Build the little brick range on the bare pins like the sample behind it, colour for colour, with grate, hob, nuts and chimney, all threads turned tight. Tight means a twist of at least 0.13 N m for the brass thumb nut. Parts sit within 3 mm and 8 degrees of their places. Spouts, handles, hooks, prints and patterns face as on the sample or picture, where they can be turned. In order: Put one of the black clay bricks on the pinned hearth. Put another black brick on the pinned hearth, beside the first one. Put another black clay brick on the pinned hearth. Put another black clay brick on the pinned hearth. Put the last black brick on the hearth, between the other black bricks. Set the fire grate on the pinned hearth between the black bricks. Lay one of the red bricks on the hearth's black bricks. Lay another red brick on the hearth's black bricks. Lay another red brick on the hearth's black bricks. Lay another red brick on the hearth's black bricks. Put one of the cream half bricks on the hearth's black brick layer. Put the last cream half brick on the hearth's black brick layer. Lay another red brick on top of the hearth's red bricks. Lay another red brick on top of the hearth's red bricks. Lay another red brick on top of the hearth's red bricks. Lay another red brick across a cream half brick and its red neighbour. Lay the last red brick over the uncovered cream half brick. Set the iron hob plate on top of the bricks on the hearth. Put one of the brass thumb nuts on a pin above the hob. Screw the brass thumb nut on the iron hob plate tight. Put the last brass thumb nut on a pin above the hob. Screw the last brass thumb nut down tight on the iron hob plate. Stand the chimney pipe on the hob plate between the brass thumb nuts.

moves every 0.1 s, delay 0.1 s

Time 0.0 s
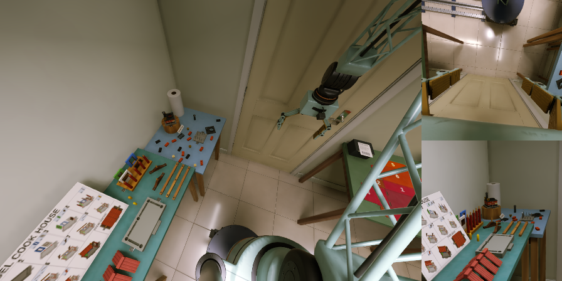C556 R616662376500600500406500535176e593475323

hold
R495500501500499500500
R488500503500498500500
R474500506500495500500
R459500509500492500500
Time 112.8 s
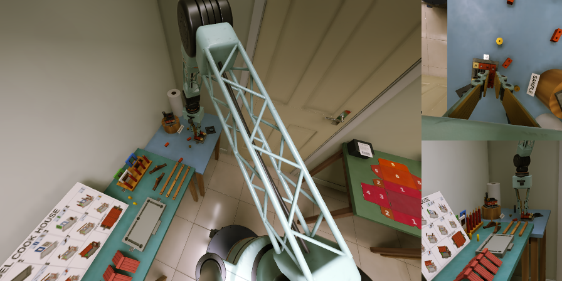C555 R469722423501600499406501534017e493538365

hold
hold
hold
hold
hold
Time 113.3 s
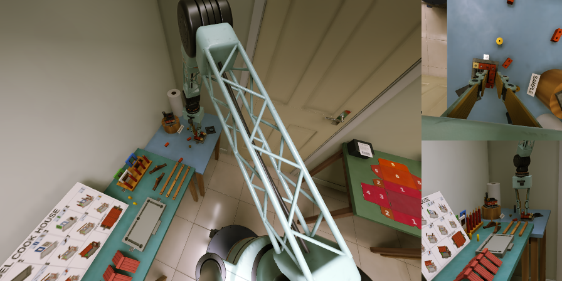C556 R469722423501600499406501534026e493538365

R500498500
R499493500
R499486500
R494480497500505500500
R487477493500511500500
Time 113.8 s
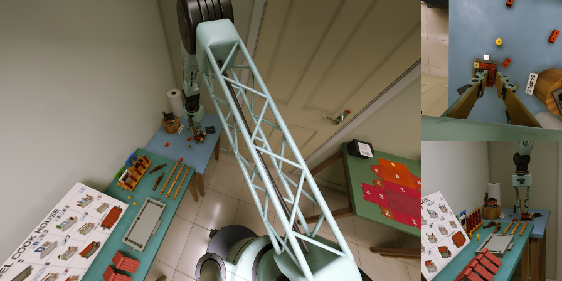C556 R468717423501600500407501536026e493534363

R476482488500519500500
R466495482500527500500
R463510481500529500500
R469521484500524500500
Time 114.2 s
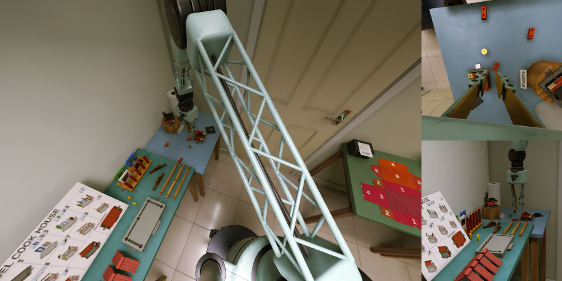C555 R456714416501600500424500565026e485531359

R480525491499516500500
R492522495
R497514499500502501500
R500507500
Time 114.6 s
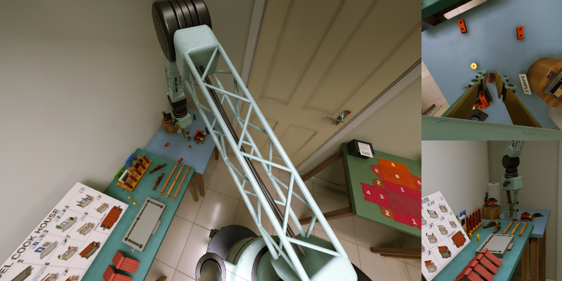C556 R451723414501600499435501576026e479538359

R500504500
hold
hold
hold
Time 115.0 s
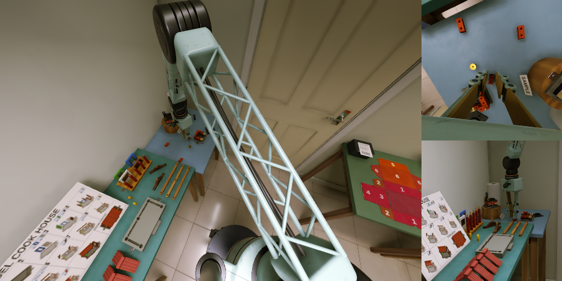C556 R451724413501600500435501576026e480538359

R500504501
R500508501
R500513500
R500514500
R500512500
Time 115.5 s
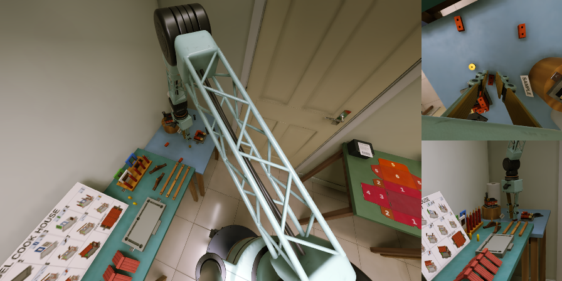C555 R451727414501600499435501576026e479542361

R500507500500500500483
R500502499
hold
hold
